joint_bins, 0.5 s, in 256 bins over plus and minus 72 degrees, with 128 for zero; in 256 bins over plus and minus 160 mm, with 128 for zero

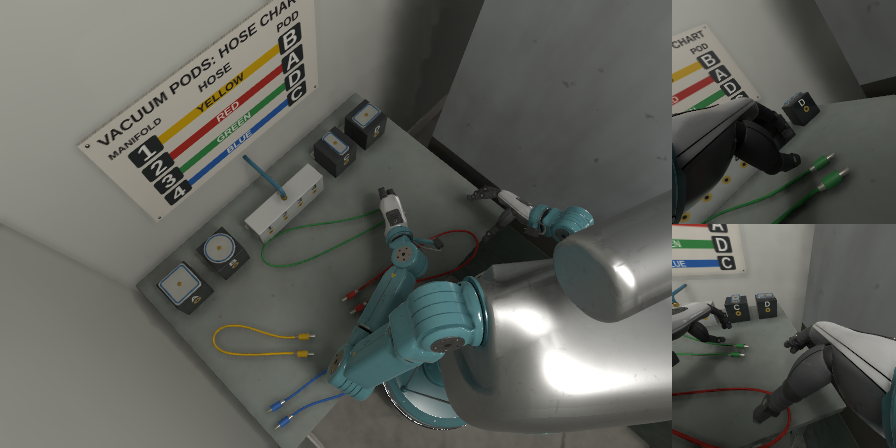R joints -4 9 -32 134 12 -72 46, 323 14 131, -6 63 -77, 100 8 -1, 96, tips 15 -12 123, 21 106 124, 4 106 125. L joints -16 30 -24 128 -38 -53 71, 401 232 82, 52 -2 -85, -82 -26 -50, 25, tips 15 -27 125, 24 -67 125, 7 -66 125. Torso joints 399. Base. Camera -52 426 1181, 35 -4 -94, -10 -100 1

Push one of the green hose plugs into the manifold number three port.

128 128 128 128 128 128 128 255 128 128 128 128 128 128 128 128 128 127 124 129 128 131 124 130 65 128 128 128 128 128 128 128 128 128 128 128 128 128
